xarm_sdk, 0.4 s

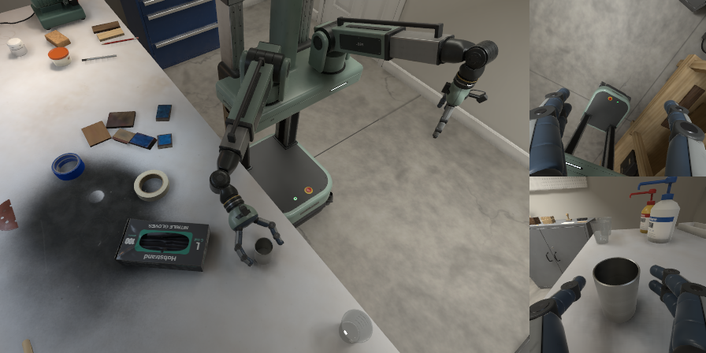R 580 -550 950, 97 0 -26, 0 -100 0, 89, tips 0 -54 146, 12 52 147, -12 52 147. L 580 171 1073, 0 0 -100, 47 -88 0, 126, tips 0 75 145, 12 -74 147, -12 -74 147. Camera 873 -781 1848, -46 35 -82, 58 81 2
right.set_servo_cartesian([579.6, -550.0, 950.0, 179.4, -75.0, 0.5])
right.set_gripper_position(603)
right.move_thumb(0.0, -54.2, 145.7)
right.move_index(11.5, 52.4, 146.9)
right.move_middle(-11.5, 52.3, 146.7)
left.set_servo_cartesian([580.1, 170.8, 1072.6, -179.9, 0.0, 27.9])
left.set_gripper_position(850)
left.move_thumb(0.0, 75.1, 145.4)
left.move_index(11.5, -74.1, 146.5)
left.move_middle(-11.5, -74.1, 146.5)

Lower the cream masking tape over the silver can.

right.set_servo_cartesian([573.7, -552.3, 984.7, 180.1, -73.9, -0.5])
right.set_gripper_position(850)
right.move_thumb(0.0, -73.9, 145.6)
right.move_index(11.5, 74.2, 146.9)
right.move_middle(-11.5, 74.1, 146.7)
left.set_servo_cartesian([580.1, 170.9, 1072.6, -179.9, 0.0, 27.9])
